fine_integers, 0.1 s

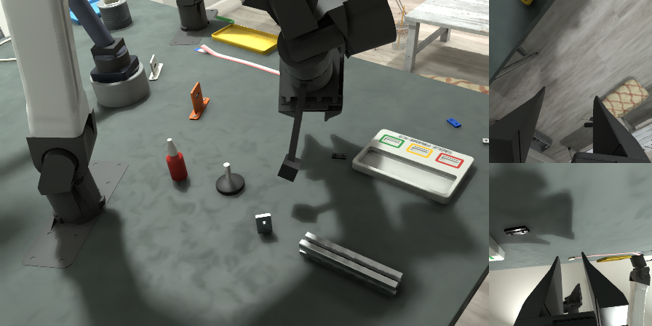R 366 -124 33, 0 71 -70, -100 1 1, 34. L 398 296 109, -2 0 -100, -1 100 0, 75. Camera 412 -677 410, -22 74 -63, 98 18 -12
36631,-12352,3253,-17482,17647,7438,3400,39769,29553,10891,198,-31172,-61,7500

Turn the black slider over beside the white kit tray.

36633,-12370,3256,-17482,17647,7438,3400,39770,29551,10891,197,-31172,-61,7500
